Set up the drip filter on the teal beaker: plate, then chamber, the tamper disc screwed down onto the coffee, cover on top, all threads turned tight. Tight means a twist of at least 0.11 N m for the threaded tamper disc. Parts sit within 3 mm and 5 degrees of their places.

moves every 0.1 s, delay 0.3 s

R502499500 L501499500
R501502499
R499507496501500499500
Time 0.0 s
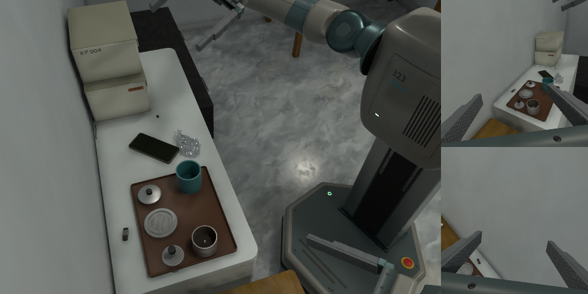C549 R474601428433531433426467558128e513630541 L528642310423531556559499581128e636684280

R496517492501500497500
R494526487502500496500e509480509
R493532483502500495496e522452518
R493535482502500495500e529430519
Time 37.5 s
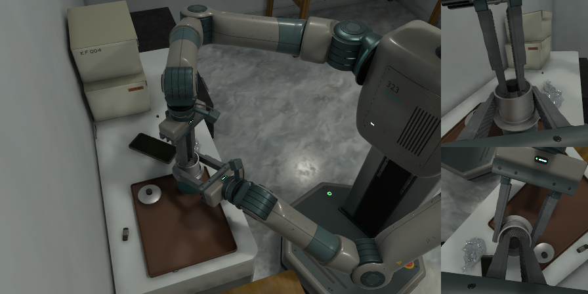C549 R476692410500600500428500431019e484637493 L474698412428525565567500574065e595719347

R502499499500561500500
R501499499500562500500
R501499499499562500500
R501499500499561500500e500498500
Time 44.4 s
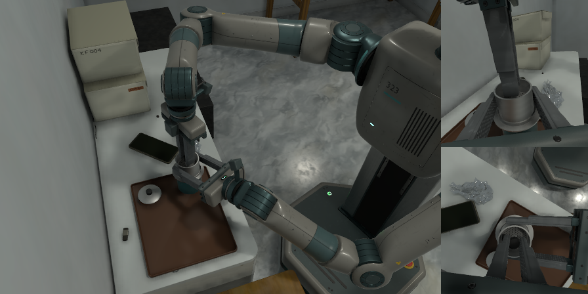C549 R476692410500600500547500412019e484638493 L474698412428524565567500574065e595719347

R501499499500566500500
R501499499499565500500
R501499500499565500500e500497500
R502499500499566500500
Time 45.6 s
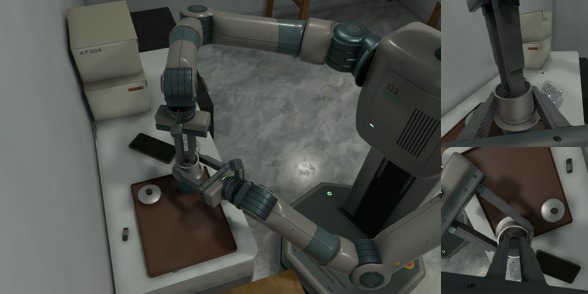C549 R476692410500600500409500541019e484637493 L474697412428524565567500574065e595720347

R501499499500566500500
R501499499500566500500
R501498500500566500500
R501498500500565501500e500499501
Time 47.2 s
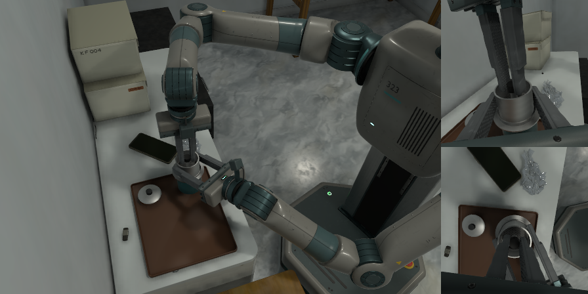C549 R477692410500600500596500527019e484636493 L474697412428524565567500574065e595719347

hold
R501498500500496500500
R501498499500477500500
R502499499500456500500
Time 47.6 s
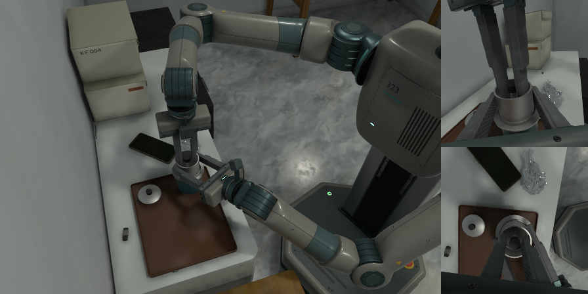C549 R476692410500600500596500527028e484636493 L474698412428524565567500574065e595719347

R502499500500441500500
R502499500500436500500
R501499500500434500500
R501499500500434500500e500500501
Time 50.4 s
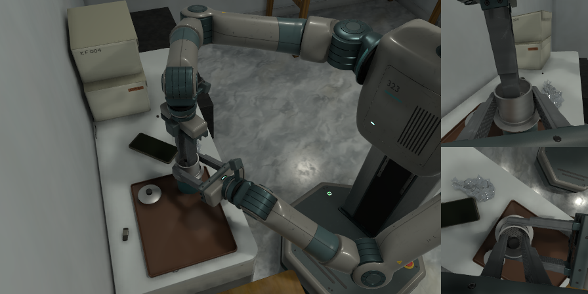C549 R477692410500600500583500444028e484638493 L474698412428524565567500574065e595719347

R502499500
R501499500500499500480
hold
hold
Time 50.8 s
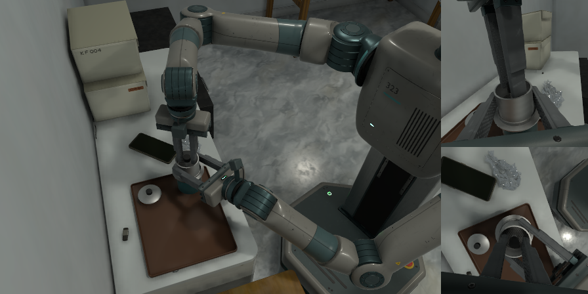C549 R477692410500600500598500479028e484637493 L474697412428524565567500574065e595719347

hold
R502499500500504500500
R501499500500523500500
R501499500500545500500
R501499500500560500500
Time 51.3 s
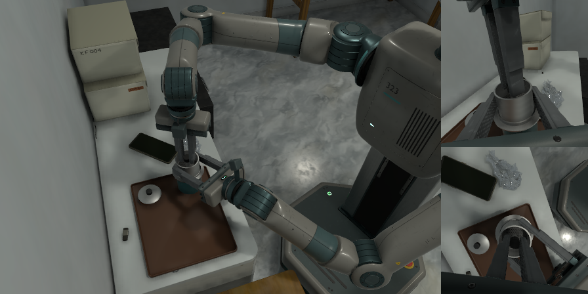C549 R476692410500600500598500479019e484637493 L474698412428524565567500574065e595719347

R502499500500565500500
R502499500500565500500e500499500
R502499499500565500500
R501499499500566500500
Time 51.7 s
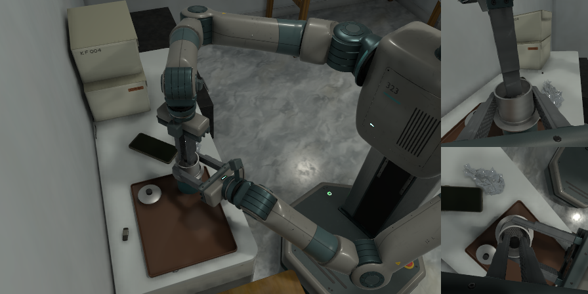C549 R476692410500600500579500438019e484638493 L474698412428524565567500574065e595719347

R502499500500566500500
R501499500500566500500e500499500 Le499500500
R502499500499566500500
R502499499499566500500
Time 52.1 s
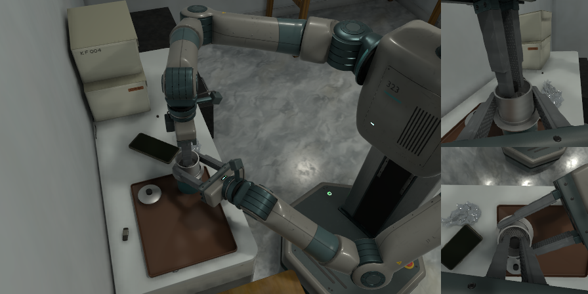C549 R477692410500600500497500400019e484638493 L474698412428524565567500574065e595719347

R502499499500566500500
R501499499500565500500
R501499499499565500500e500498501
R501499500499566500500
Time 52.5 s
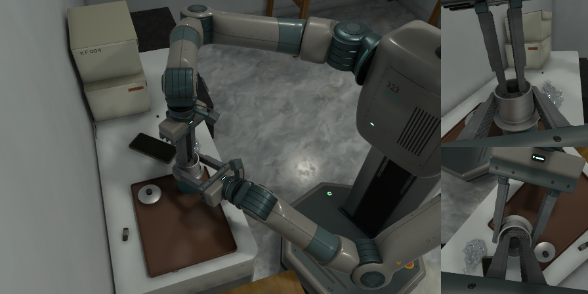C549 R477692410500600500424500434019e484637493 L474698412428525565567500574065e595719347

R501499500499566500500
R501499500500566500500
R501499499500562500500
R502499500500543501500
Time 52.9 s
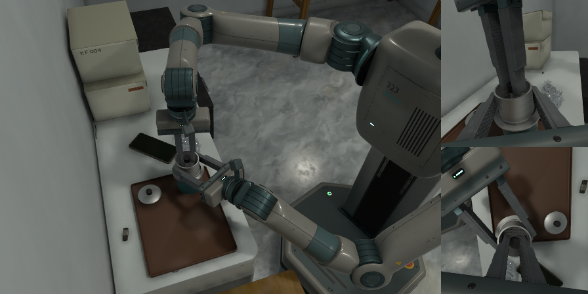C549 R477692410500600500400500501019e484637493 L474698412428525565567500574065e595719347

R502499500500522501500
R502499500500507500500
hold
hold
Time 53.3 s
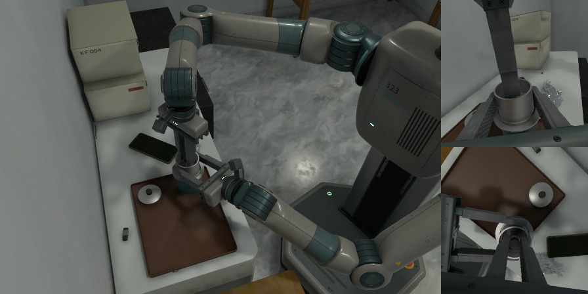C549 R476692410500600500428500570020e484637493 L474697412429524566568500574065e595719347

R501499500500523500500
R502499500500546500500e500498501
R502499500500561500500
R502499500500561500500
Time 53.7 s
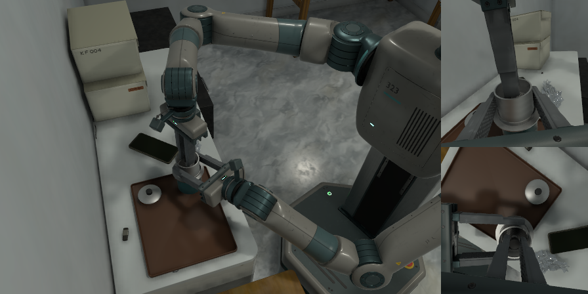C549 R476692410500600500431500573019e484637493 L474698412429524566568500574065e595719347

R501499499500543500500
hold
hold
hold
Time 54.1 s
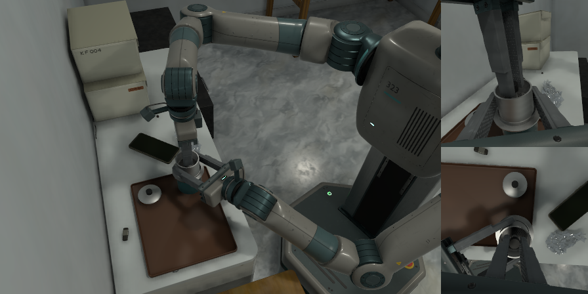C549 R477692410500600500486500599020e484637493 L474697412428524565568500574065e595719347

hold
R502498500500501501510 L501499501500500500523
hold
L501499500
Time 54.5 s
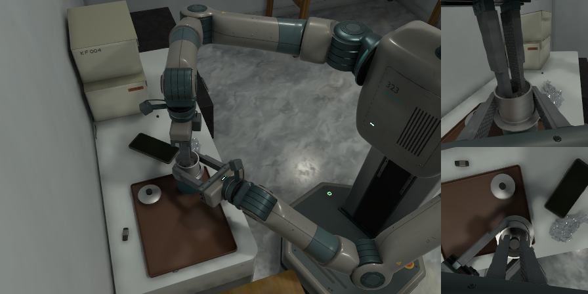C549 R476692410500600500505500600019e484637493 L474697412428524565567500574065e595719347

R501499500
R501497500 L502498498
R501492500 L506496496498500498500
R501485500499499500500 L513494491496500496500
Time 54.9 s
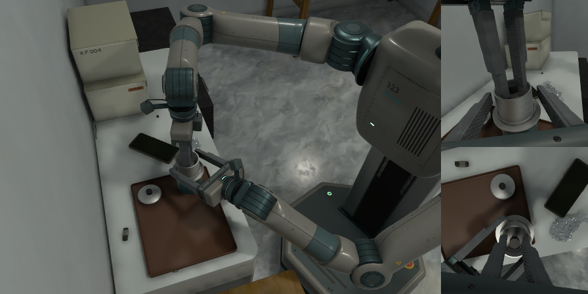C549 R477692410499600500505500600029e484637493 L474697413428524565568500574088e595719347

R499478499499497501500 L524489482493500492500
R497477498498495503503 L534486475490500488500
R493482496496491505500 L539483471488500487500
R490492496495487507500 L537484472488500487500
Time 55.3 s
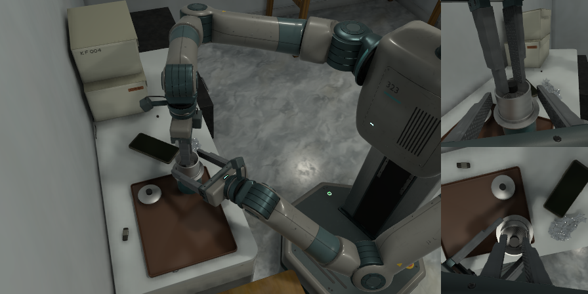C549 R476688410499600499504501600029e484635493 L478696409430531564567500574088e595718343

R487501495493484509500 L529488479490500490500
R486508494492482510500 L519492486493500493500e492487486
R485511494492481510500 L511496494
R485512494492481510503
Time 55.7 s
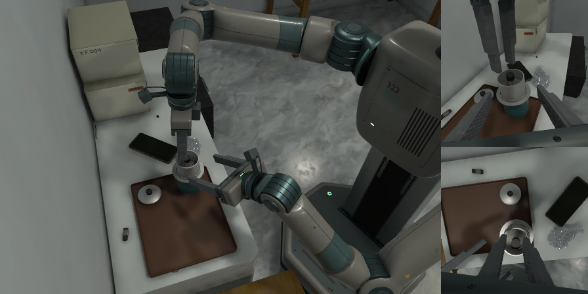C549 R473684408493600494492505600032e484634495 L489691401434547559567500574088e593713334

R485512494492481511500e508507521
R486512493491481511500
R486511493491481511500
R487511493491481510500
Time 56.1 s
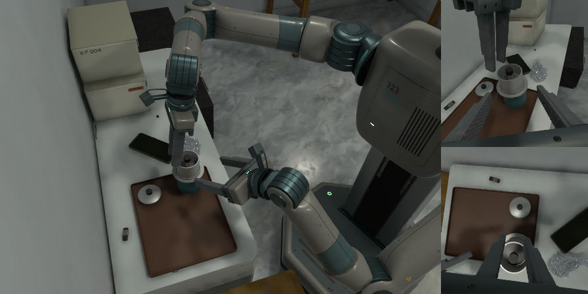C549 R467689406483596480465513593035e487638503 L492690398437553557567500574088e592710331

R487510493492481511500
R487510494492481511503 L501499499
R487510493491481511500
R487510494491481510500
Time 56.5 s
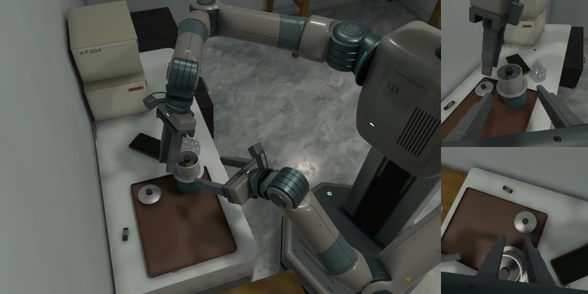C549 R462693404478592467445516582035e489640508 L492690398437553557567500574088e591710331

R488511493491481510500
R488511494492482511500
R488510493492482511500
R488510494492481511500
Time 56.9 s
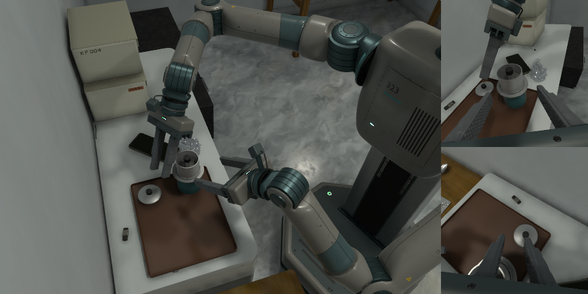C549 R456698401476583450422515561038e494643517 L492690398437553557567500574088e591710331

R488510494491481510500
R489510494491482510503
R491509494492483509500
R493507495494485508500
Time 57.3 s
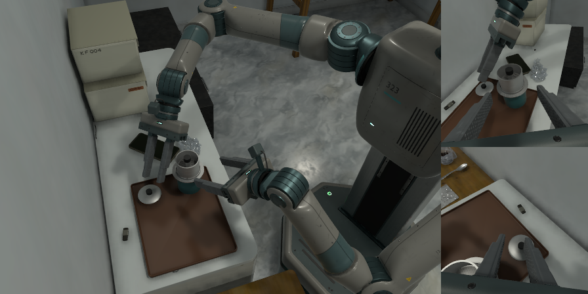C549 R452702399478576439410509543038e496645520 L492690398437553557567500574088e591710331

R495505496495489507500
R496502498497494505500
hold
R500499500499499501500
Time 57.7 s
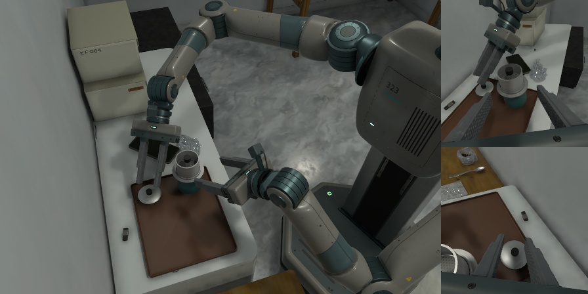C549 R448705397485567427402502522041e497649521 L492690398437553557567500574088e591710331

hold
hold
hold
R502504499e498499497
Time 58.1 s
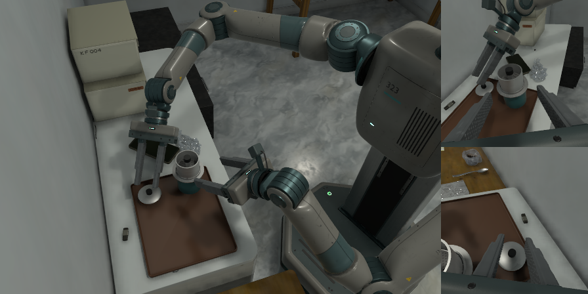C549 R447706397485565426402500519041e497649521 L492690398437553557567500574088e591710331

R502511499
R502517499
R502521499
R502517499
R502511499
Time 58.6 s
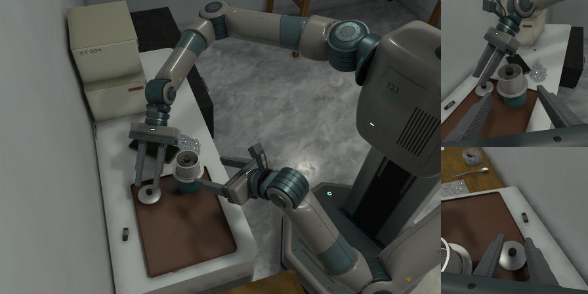C549 R447708397485565426402500519041e497650521 L492690398437553557567500574088e592710331

hold
hold
hold
R501499500500500500466
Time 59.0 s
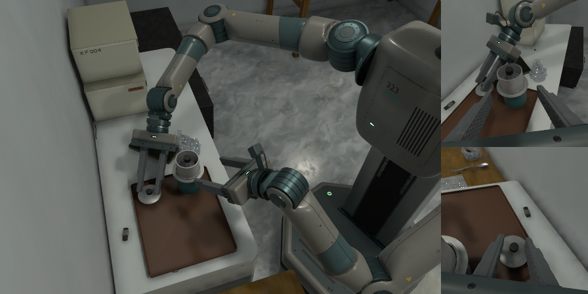C549 R448715397485565426402500519041e497652520 L492690398437553557567500574088e592710331

hold
hold
hold
hold
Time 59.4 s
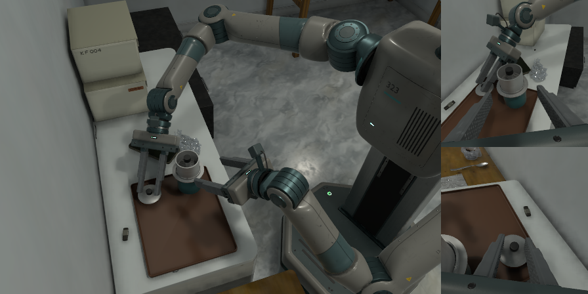C549 R448715397485565426402500519017e497652520 L492690398437553557567500574088e592710331

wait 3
R502493500
R504486501501501500500
R506473502500503500500
R509463503500504500500
R511452504500505500500
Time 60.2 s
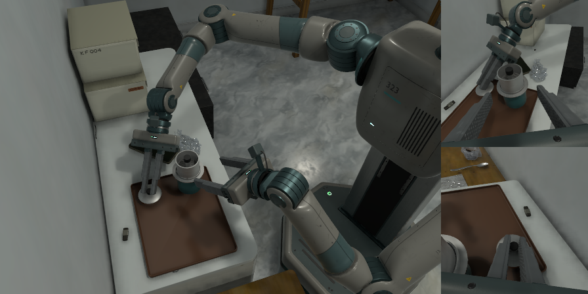C549 R448713397485566426402500520017e497651520 L492690398437553557567500574088e592710331

R512445505500506500500
R514442505500507500500
R514442505500507500500
R517447506500507500500
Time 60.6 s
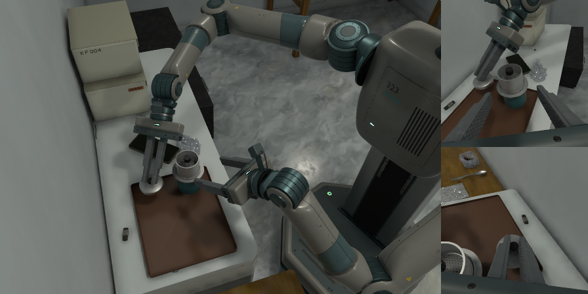C549 R451698398481566427403500526017e499645525 L492690398437553557567500574088e592710331

R521455508500507500500
R530470511500506500500
R537485514500506500500
R541498516500506500500
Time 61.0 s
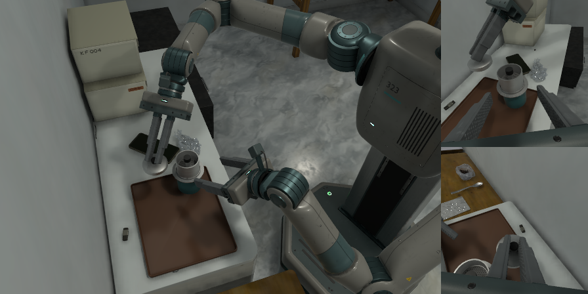C549 R456680400475566429406500534017e501641528 L492690398437553557567500574088e592710331

R540506515500505500500
R533507511500504500500
R523505507 L501499500
R512502504
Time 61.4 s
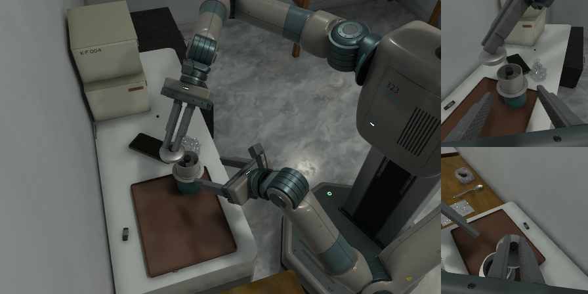C549 R470676406468566432409499542017e507638535 L492690398437553557567500574088e592710331

hold
hold
hold
R501500499
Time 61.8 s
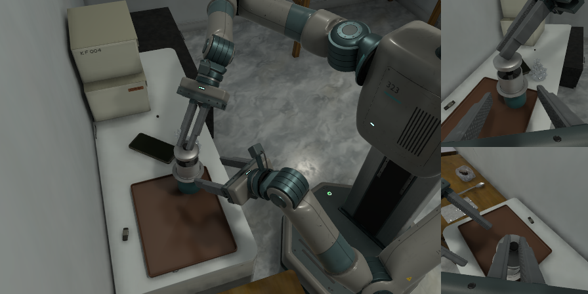C549 R476678408467566432410500544017e509637538 L492690398437553557567500574088e591710331

R501503499
R501508498
R501512499
R502513499
R502512500
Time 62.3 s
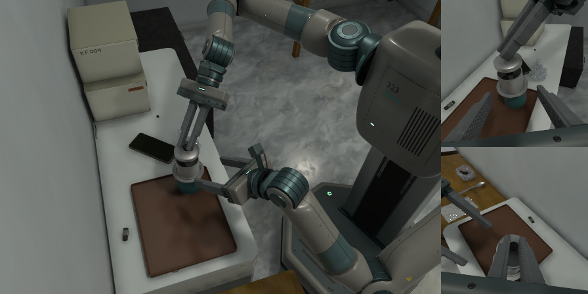C549 R476679408467566432410500544017e509638537 L492690398437553557567500574088e591710331

R502509500
R501505500
R501502500
hold
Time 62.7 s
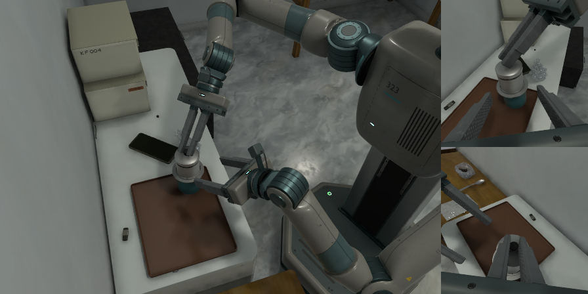C549 R476684408467566432410500544017e509638537 L492690398437553557567500574088e591710331

hold
R501500500500500500523
hold
hold
hold
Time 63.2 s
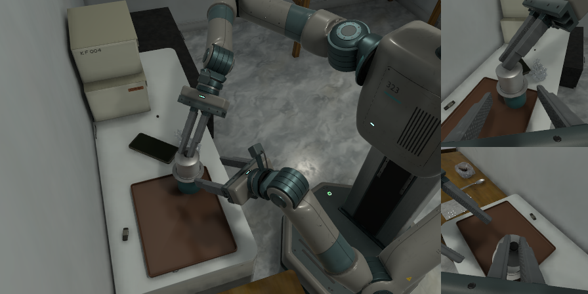C549 R476685408467566432410500544017e509639538 L492690398437553557567500574088e591710331

hold
R502496501
R504492505
R508483513
R512473521
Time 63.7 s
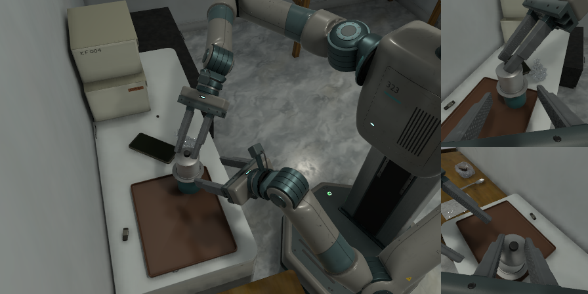C549 R476685408467566432410500544040e509639538 L492690398437553557567500574088e591710331

R515466527
R516464529
R514468525
R510476518
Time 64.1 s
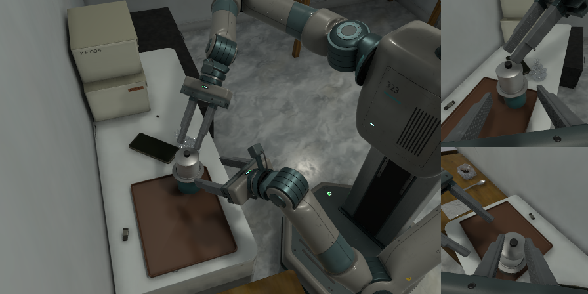C549 R478678413467566432410500544040e513636541 L492690398437553557567500574088e591710331

R506486510
hold
R502498501
hold
